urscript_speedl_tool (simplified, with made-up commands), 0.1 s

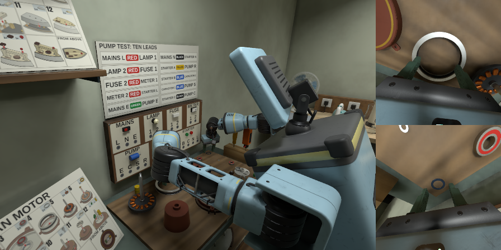R 144 614 1243, -6 97 24, -95 2 -31, 51. L -82 585 878, 1 100 0, -45 0 -89, 85. Base. Camera 651, 0 33 94, 100 -1 0

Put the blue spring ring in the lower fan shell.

right: speedl(in_tool([0.000, 0.005, 0.026, 0.00, 0.00, 0.00]), a=5)
right: rq_move(136)
left: speedl(in_tool([0.000, 0.000, 0.000, 0.00, 0.00, 0.00]), a=5)
left: rq_move(58)
set_base([0.000, 0.000, 0.00])
